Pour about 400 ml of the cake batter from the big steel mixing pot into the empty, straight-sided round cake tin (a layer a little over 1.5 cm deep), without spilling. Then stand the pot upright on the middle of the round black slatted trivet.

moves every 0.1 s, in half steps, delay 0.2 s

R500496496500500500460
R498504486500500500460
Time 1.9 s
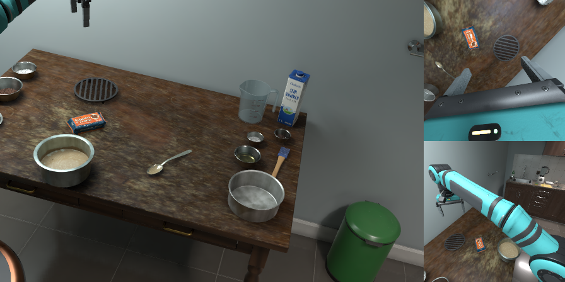C538 R409700656500600500447500585110

R497518468498502498460
R495536442494506498468
R494552418492508496500
R494564402490510496500
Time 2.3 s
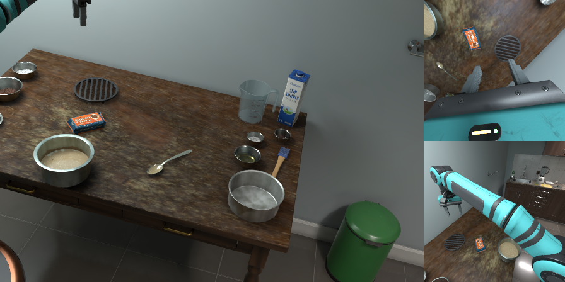C538 R409702653500600499447501585049

R494570396490510494500
R494570394488510494500
R494572394488510494500
R494570394488510496500
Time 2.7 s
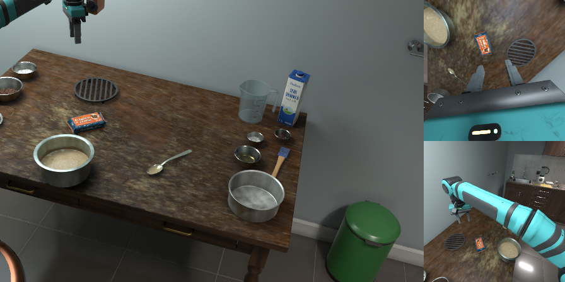C538 R408714637503600493453507588046

R494570394488510496500
R494570394488510494500
R494572394488510494500
R492570394490510494500
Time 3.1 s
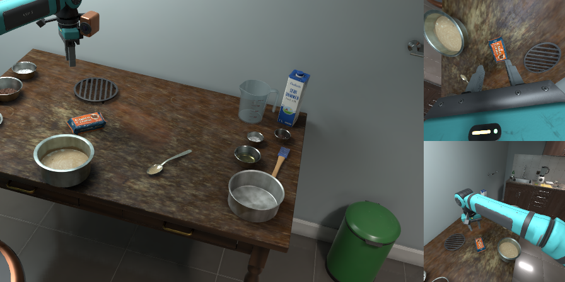C538 R407727619505599486458515590046

R492570394490510496500
R494572396488510496500
R496576398488510496500
R496580406490508494500
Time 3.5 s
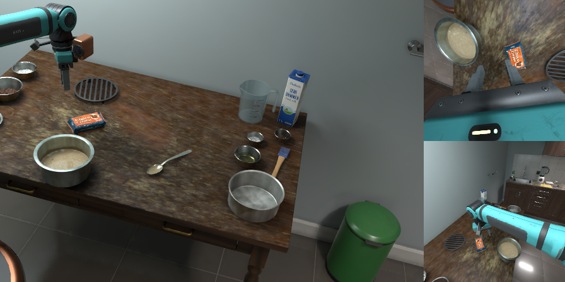C538 R406740601507598480464521591046

R498582416492506496500
R499576434494506496500
R501564454
R500544474
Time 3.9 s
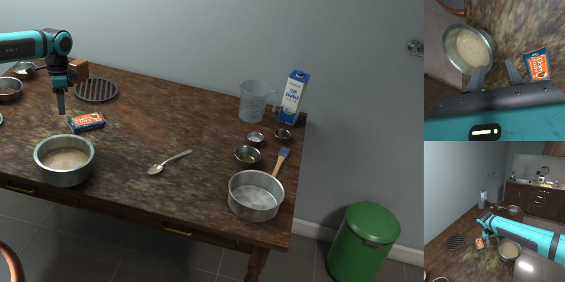C538 R406754585509596474470528591046

hold
R500506494
hold
hold
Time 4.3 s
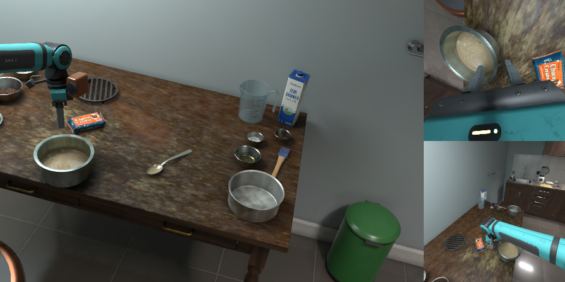C538 R406762581509596473471529591046

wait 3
R498496498
R498494498
hold
hold
R500498498
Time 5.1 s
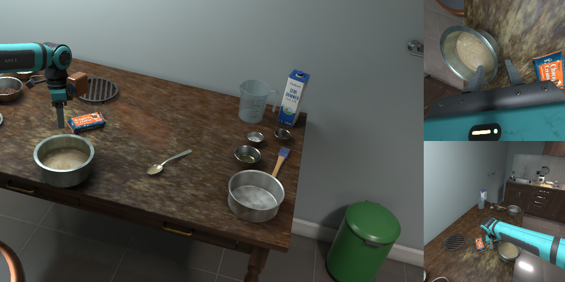C538 R406762581509596473471529591046

hold
R500502498
R500514494
R502532490
R504550484502500500500
R506562482
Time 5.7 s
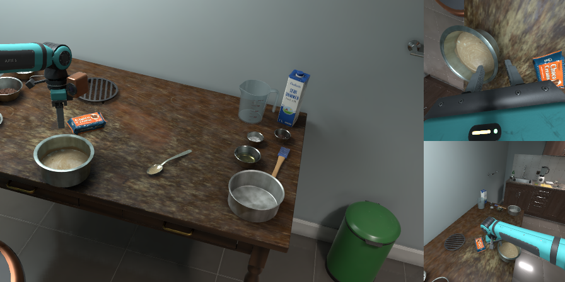C538 R406762581509596473471529591046

R506568480
R504568480
R504558482
R502542484
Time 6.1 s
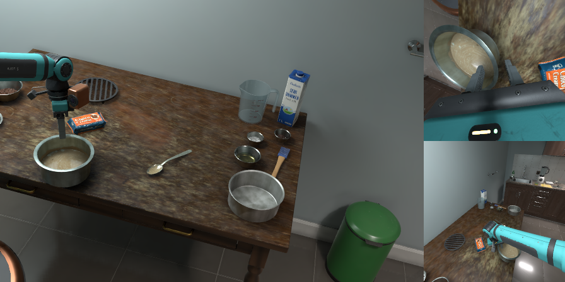C538 R408772578509596473471528592046

R502528488
R500516492
R500510496
hold
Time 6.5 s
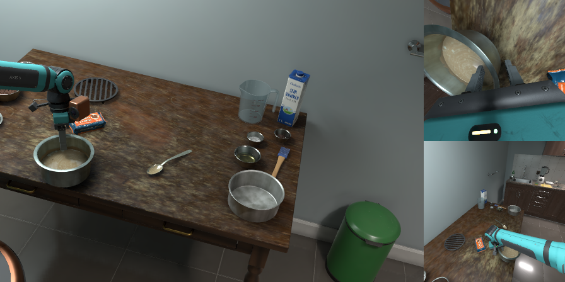C538 R408781576509596473471528591046

hold
R500498498500500500460
R500498498500500500460
R500498498500500500460
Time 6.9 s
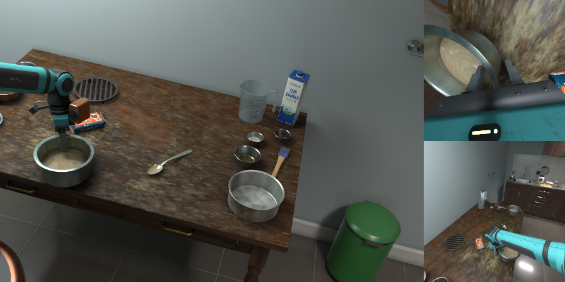C538 R408783575509596473471528592046

hold
hold
hold
R498488498498498500500
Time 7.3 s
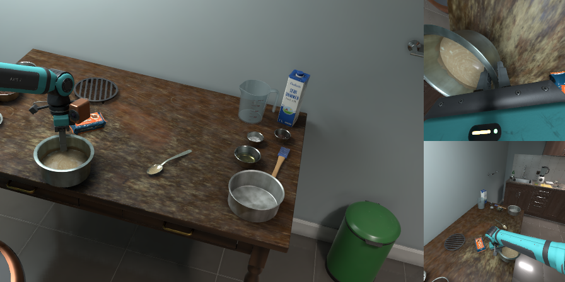C538 R408783575509596474471528592014

R498476498496498500500
R498460498
R498444498
R498424498
R498414498
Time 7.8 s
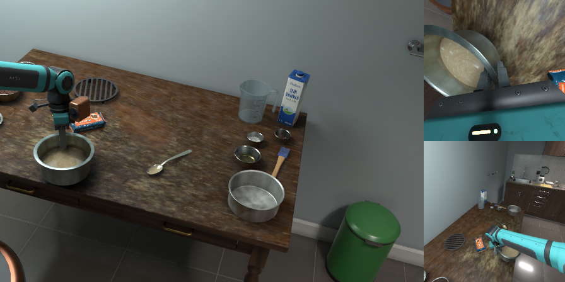C538 R408780575508596474470527592014

R500418498496500498500
R500436500
R500458498
hold
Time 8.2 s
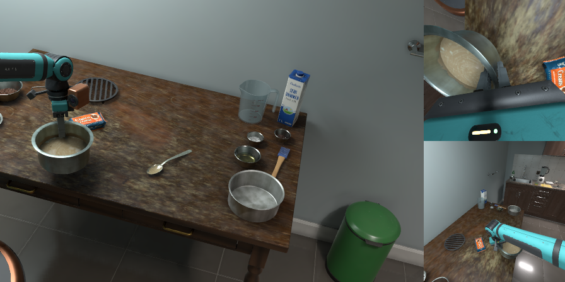C538 R408767575508596474471528592014

hold
R500494498494500498500
hold
R500492498492500498500
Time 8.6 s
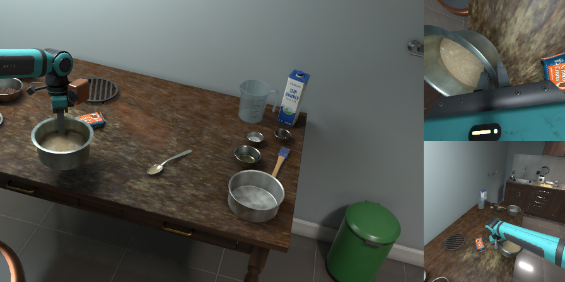C538 R408764575508596474471527592014

R498492498
hold
R500492498
R512486498494500498500
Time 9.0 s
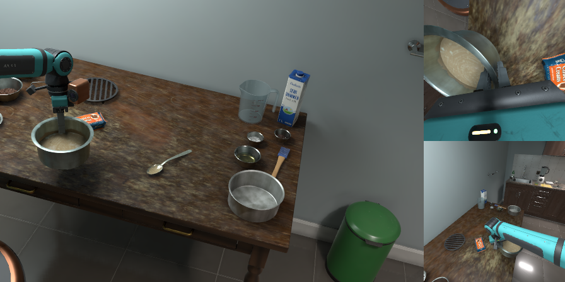C538 R408764575509596472471529591014

R526480496
R546474497496502496500
R564470497
R586468498
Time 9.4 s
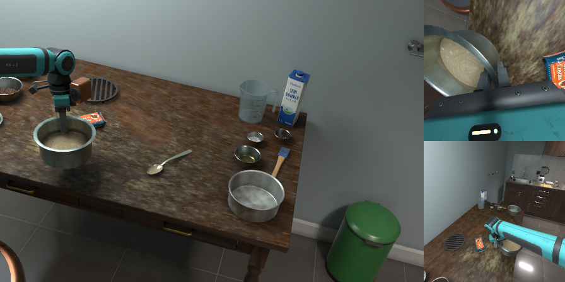C538 R411763575509595472471530591014

R604470498498502498500
R618474496
R626480494
R630484494496504498500
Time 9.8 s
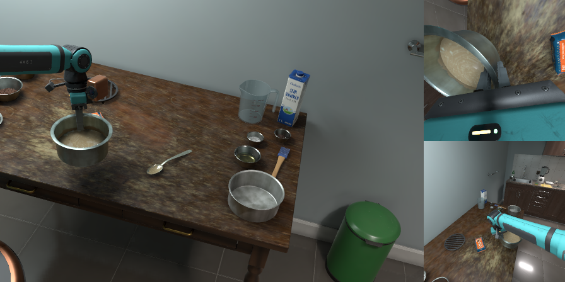C538 R426759576509596473472528592014

R632488495
R632492495
R632492495496502496500
R632492495
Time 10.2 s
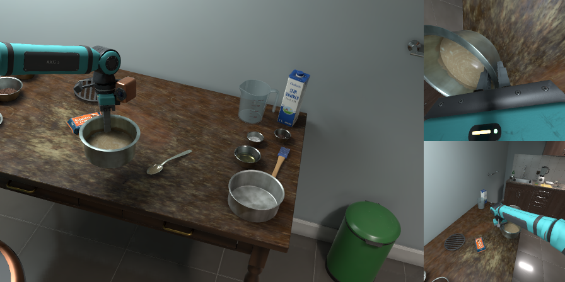C538 R449757575509596474473528592014

R634492497494504496500
R634492497
R634494497
R632494495496502498500
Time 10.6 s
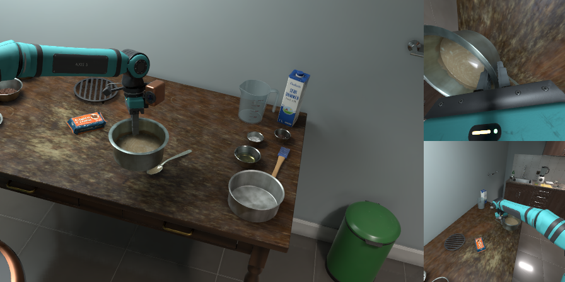C538 R472757575509596473475528592014

R632492495
R632492497496504498500
R632492497
R632494497
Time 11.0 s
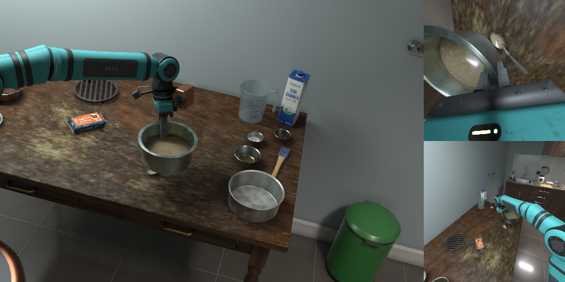C538 R495757575509596473476528593014

R632492497496502498500
R632490497500502498500
R630486496504502500500
R628480496510502500500
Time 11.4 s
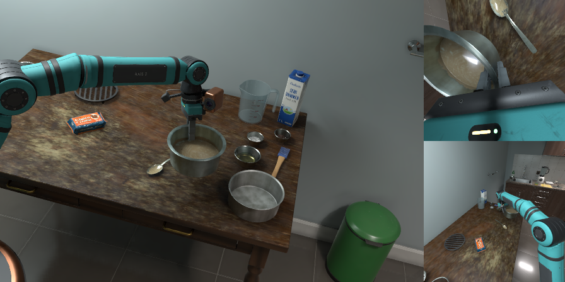C538 R518757575508596473477528593014

R628474496514502502500
R624468498522502502500
R616464498526502504500
R598462498528502505500
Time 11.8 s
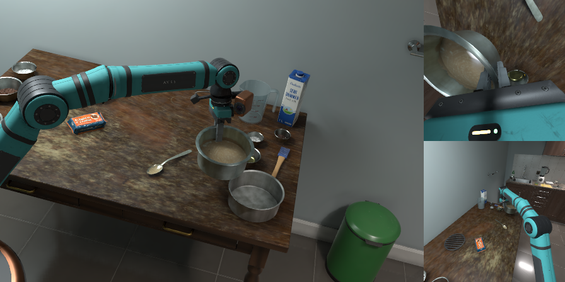C538 R541755575506598481478519595014

R580462498526502504500
R560468499522500504500
R546470501518500502500
R534476501512500502500
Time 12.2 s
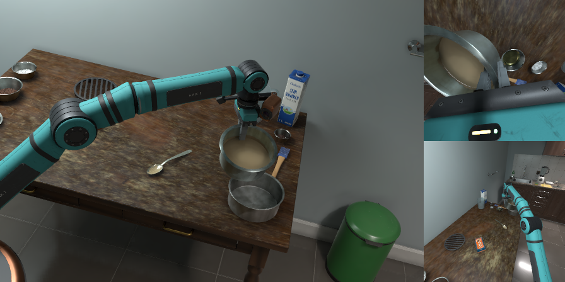C538 R559750575501600500478500598014

R524480500508500500500
R512486500502500500500
hold
hold
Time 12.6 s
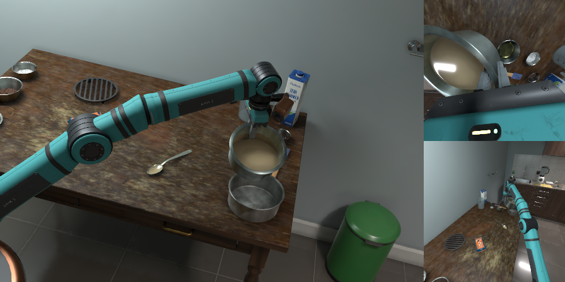C538 R565747575499600510479490597014

hold
R492488496502500502500
R490482492510500504500
R490474488520500506500
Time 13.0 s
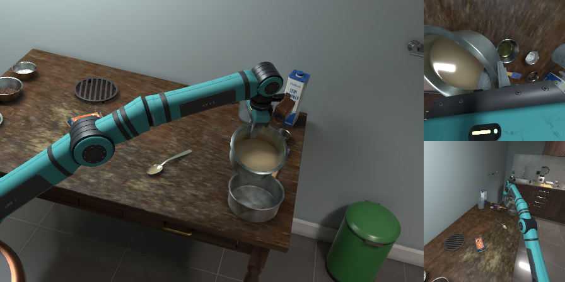C538 R566747575499599511479489597014

R494464484526500506500
R498458482530500507500
R500458478532500507500
R500460474534498507500
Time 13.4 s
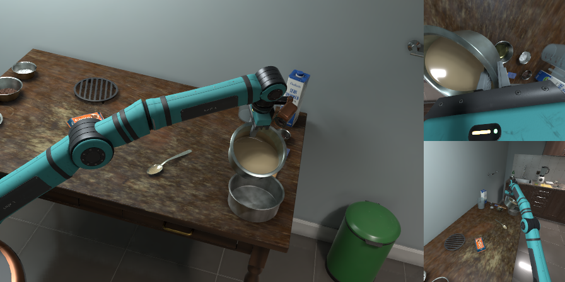C538 R565743574494597525480474594014

R501462470536498507500
R501464466536500507500
R503470464536500507500
R501472466534500507500
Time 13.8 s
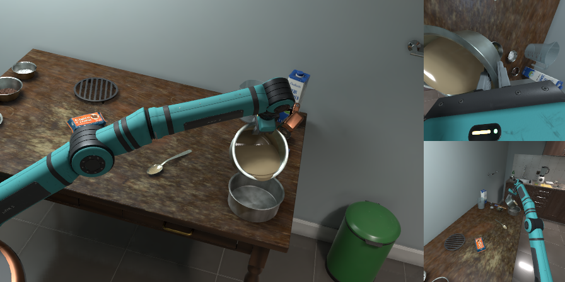C538 R566737570489587547481452585014

R503476468532500507500
R502482474526500506500
R500486478520500504500
R498490486514500502500
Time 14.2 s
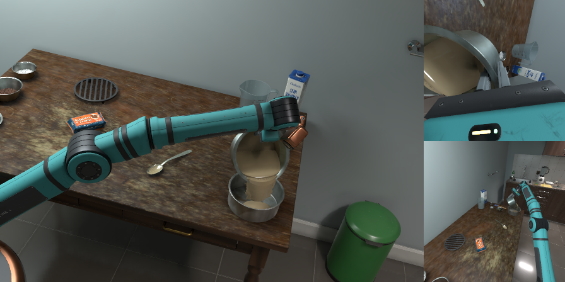C538 R567734565485574565484433573014

R498490488510500502500
R498490490508500502500
R498494490508500502500
R498494492508500500500
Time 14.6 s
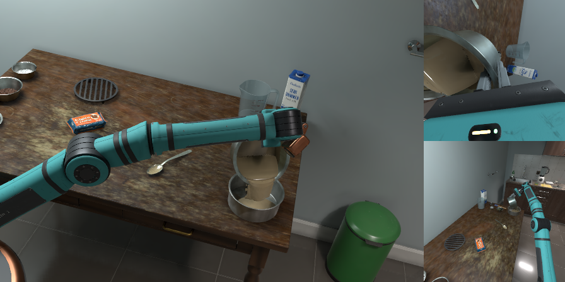C538 R568733562484568572486426566014

R496492492508500500500
R496492492508500502500
R498494492508500502500
R498496490508500502500
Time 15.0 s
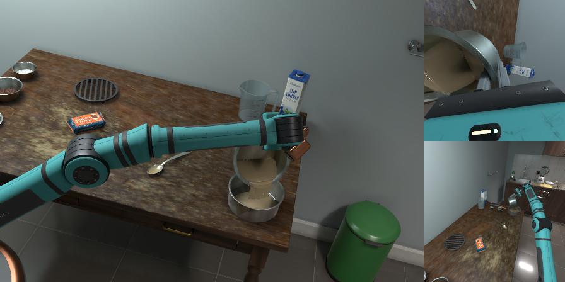C538 R568732561483563575486423562014

R498494490508500500500
R498492490508500502500
R498492492508500502500
R500494492508500502500
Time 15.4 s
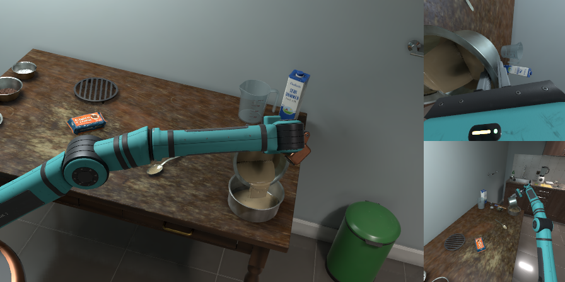C538 R568732559482559579487419558014

R498496492510500500500
R498494490510500500500
R498496490510500502500
R498496490510500502500
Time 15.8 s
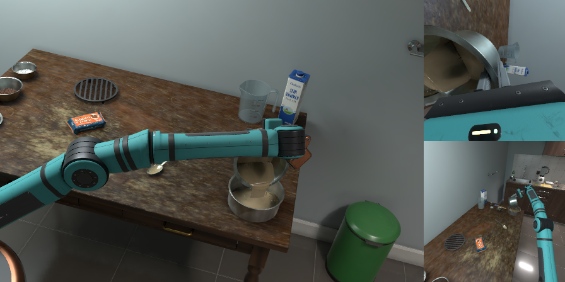C538 R569732558482554582488416553014

R498496488510500502500
R498494488512500502500
R498494486512500502500
R500494488514500504500
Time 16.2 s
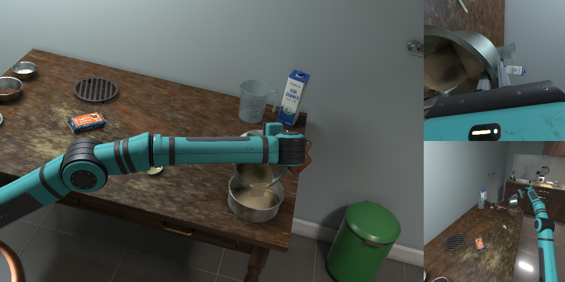C538 R569732556481549585489413548014

R500490488514500502500
R500488488512500502500
R498488488512500502500
R498490490510500502500
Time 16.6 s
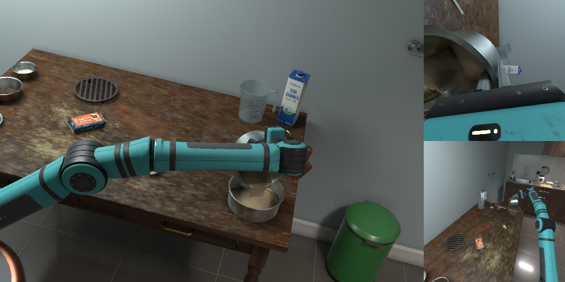C538 R570732554480541589491409540014

R498490492510500502500
R498492494
R498494496504500502500
hold
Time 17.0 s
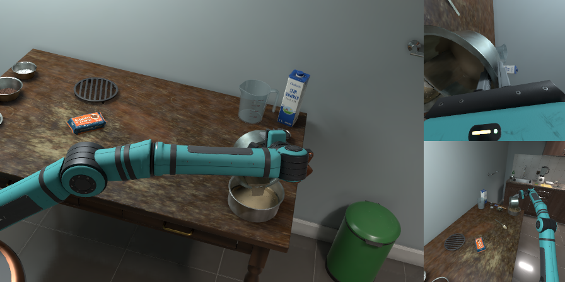C538 R570730552479536591493407535014

R496496500502500500500
hold
R496494502502500500500
R498494500502500500500
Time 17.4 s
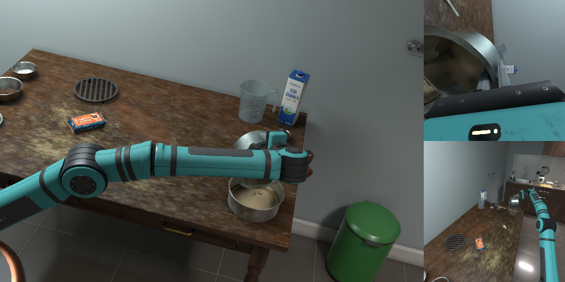C538 R570731552479535591493406534014

hold
hold
hold
hold
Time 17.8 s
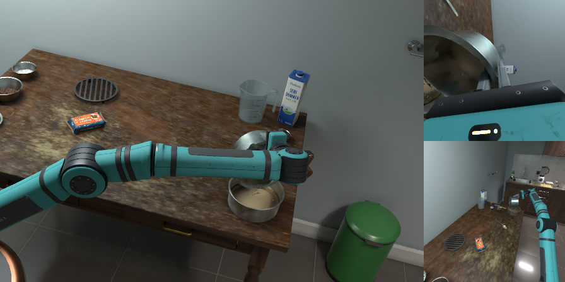C538 R570731551479534592493406533014

hold
hold
hold
hold
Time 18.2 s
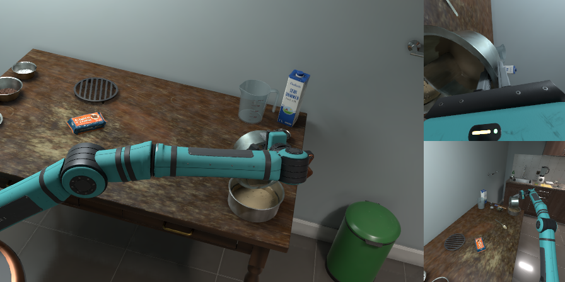C538 R570730551479534592493406533014

R496494504
hold
R498492504
R498494502
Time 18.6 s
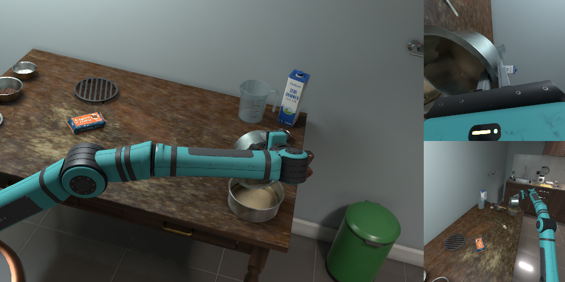C538 R570730552479534592493406533014

hold
R496496502
R494500510492500498500
R492504520482500496500
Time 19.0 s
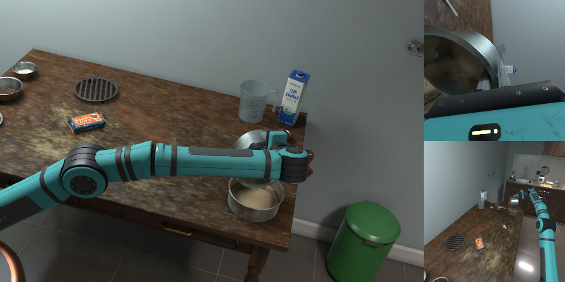C538 R570730552479534592493406533014

R489504530472500493500
R489502536466500491500
R489500538462500491500
R489500540460500491500
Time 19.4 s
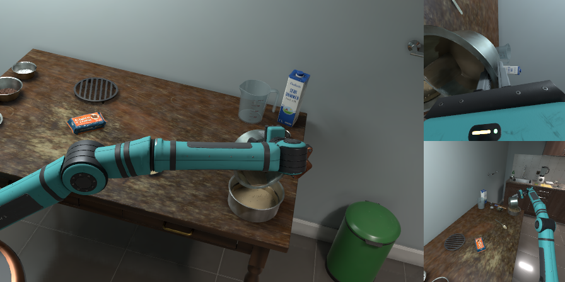C538 R569732555480544587491410544014

R489502538460500491500
R487504538460500491500
R487508536460500491500
R487512536458500491500
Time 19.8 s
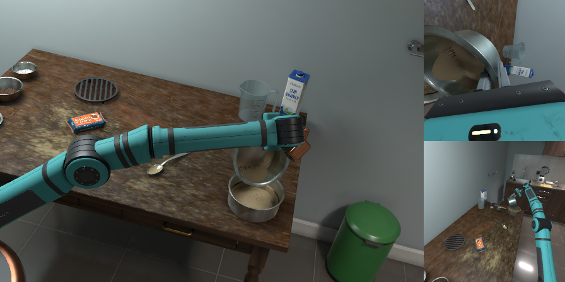C538 R568733562483565574486424564014

R489516536458500491500
R489520536458500491500
R489522532460500491500
R489526530460500491500
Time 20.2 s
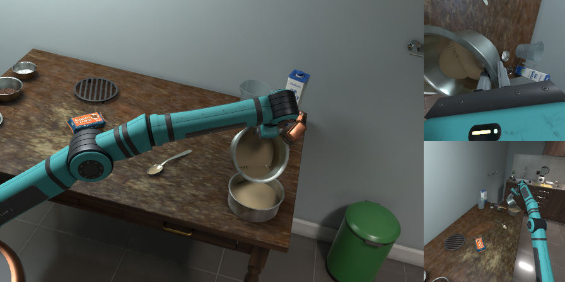C538 R567735568487582555483443581014

R490528526460500491500
R492532524458500491500
R492534520458500489500
R494536514458500489500
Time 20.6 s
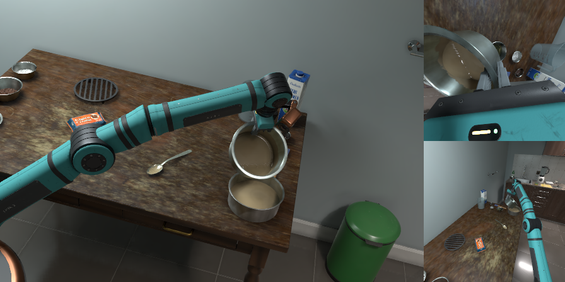C538 R565741573492594534480465592014

R492538510460500491500
R494540506460500491500
R496538504464500493500
R496530502470500493500
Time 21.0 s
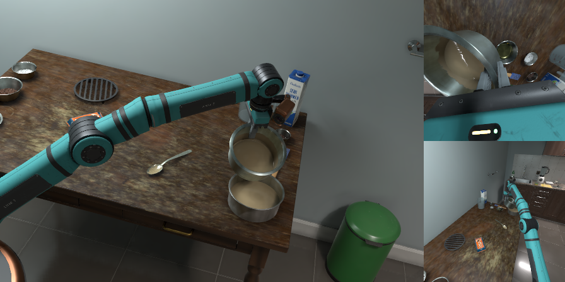C538 R565748575498599510479489597014

R496516502482500496500
R496506500
hold
hold
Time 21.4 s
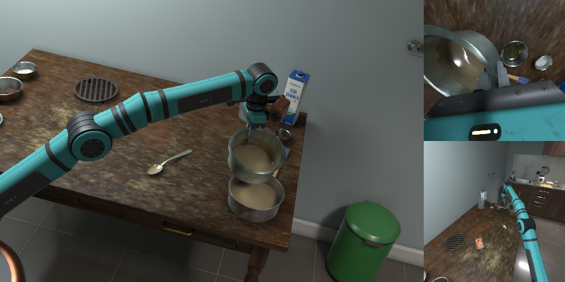C538 R565753576501600495479505598014

hold
R496496500496500500500
R494496502
hold
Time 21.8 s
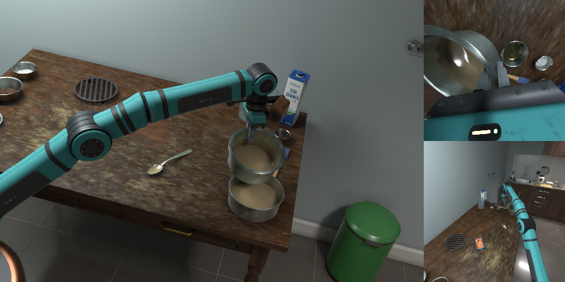C538 R565753576501600495479505598014

hold
hold
hold
hold
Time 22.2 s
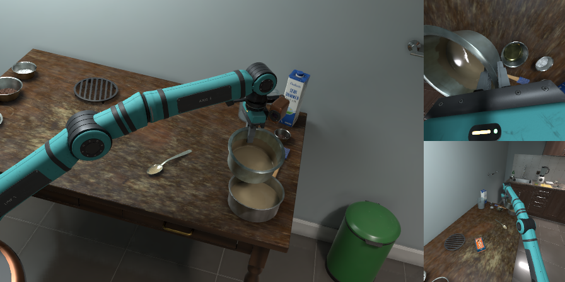C538 R564753576501600494479506598014

hold
hold
hold
hold
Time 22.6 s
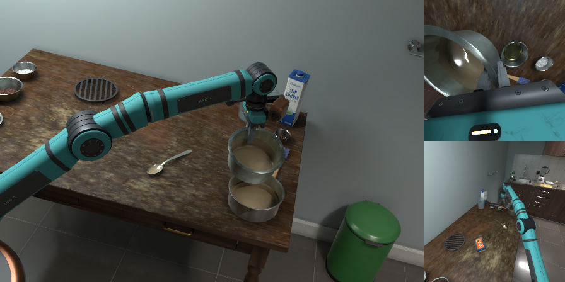C538 R564753576501600494479506598014

hold
hold
R484500498492500498500
R470504493488498496500
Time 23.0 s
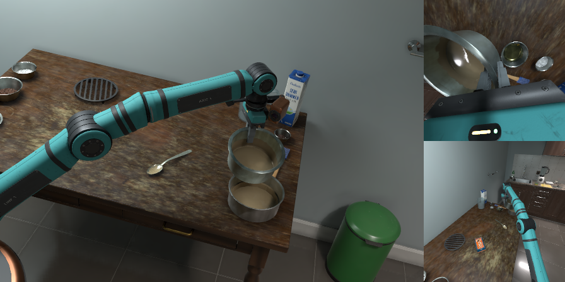C538 R564753576501600494479506598014

R450510491482496496500
R434510487478496494500
R416516484474496494500
R400516482474496492500
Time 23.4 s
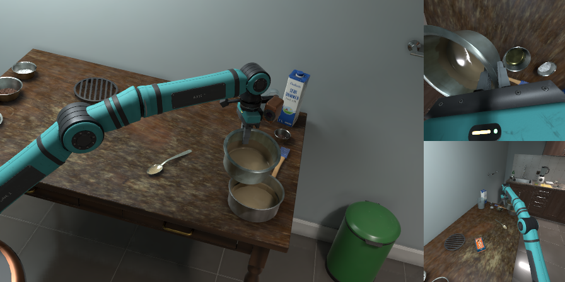C538 R559755575503599488478512597014

R384512482478496494500
R376506480484498496500
R372502482
R372500484
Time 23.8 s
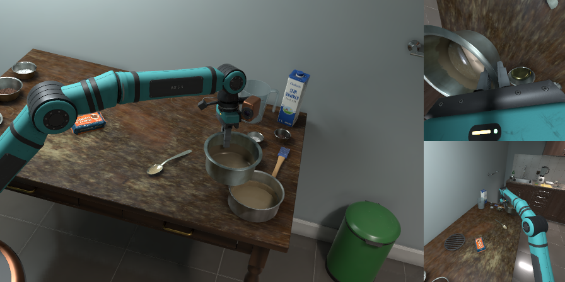C538 R543759572508597475476526594014

R376512484
R386530486
R414556490
R444570493
